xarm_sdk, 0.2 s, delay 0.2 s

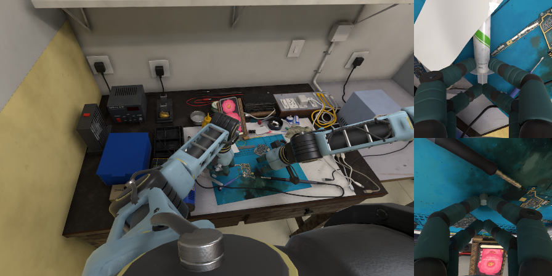R 472 -46 26, 39 14 -91, -34 94 0, 6, tips 18 -10 131, 19 12 131, -19 7 131, -19 -7 131. L 469 128 21, 0 0 -100, -58 -81 0, 12, tips 19 13 130, 19 -15 130, -19 -5 127, -19 4 127. Camera 106 239 653, 62 -11 -77, -14 -99 3
right.set_servo_cartesian([471.8, -45.7, 26.5, 179.9, 24.8, -160.2])
right.set_gripper_position(47)
right.move_thumb(18.4, -10.3, 131.2)
right.move_index(18.6, 12.1, 131.2)
right.move_middle(-18.6, 6.6, 130.7)
right.move_ring(-18.6, -6.6, 130.7)
left.set_servo_cartesian([469.0, 128.5, 21.2, 179.9, 0.2, -35.8])
left.set_gripper_position(91)
left.move_thumb(18.7, 12.8, 130.0)
left.move_index(18.6, -15.3, 130.5)
left.move_middle(-18.6, -5.3, 126.7)
left.move_ring(-18.6, 4.3, 126.6)

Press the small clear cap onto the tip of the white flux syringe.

right.set_servo_cartesian([472.3, -45.3, 45.2, 179.9, 24.9, -160.2])
right.set_gripper_position(0)
right.move_thumb(18.4, -6.0, 129.8)
right.move_index(18.6, 5.9, 129.1)
right.move_middle(-18.6, 3.1, 129.4)
right.move_ring(-18.6, -3.1, 129.4)
left.set_servo_cartesian([469.3, 128.0, 23.3, 179.9, 1.8, -35.8])
left.set_gripper_position(0)
left.move_thumb(18.7, -6.1, 120.0)
left.move_index(18.6, 14.8, 113.5)
left.move_middle(-18.6, 12.2, 116.5)
left.move_ring(-18.6, -8.1, 119.5)
